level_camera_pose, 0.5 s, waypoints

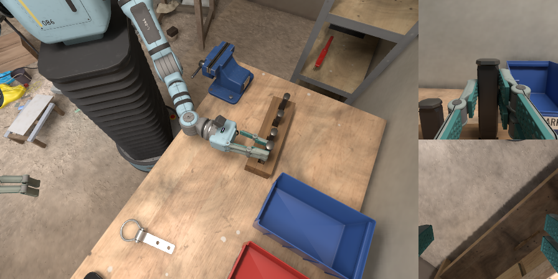R -566 556 110, 0 100 0, 97 0 23, 120. L 125 531 224, 90 -9 -42, -42 1 -91, 24. Camera 662, -4 90 43, 100 5 0
R358639278500600500597500523120 L531633306590491458458501409024

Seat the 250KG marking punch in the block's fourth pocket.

L531636306591491459458501409017
